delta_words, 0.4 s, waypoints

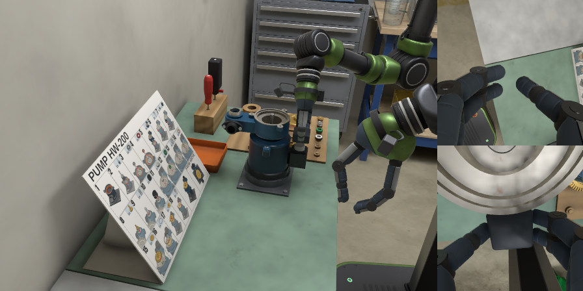R 239 581 1033, 3 100 2, 24 -2 97, 40, tips 0 -28 145, 12 29 147, -12 29 147. L 233 447 569, -36 91 -23, -83 -20 51, 13, tips 0 15 145, 12 -14 147, -12 -15 147. Base. Camera 740, 1 52 85, 100 -2 0

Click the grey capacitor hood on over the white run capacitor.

R down 13 close 15t500521493i500481495m500483495 L right 0 close 1t500499499i500500500m500500500 B500500500
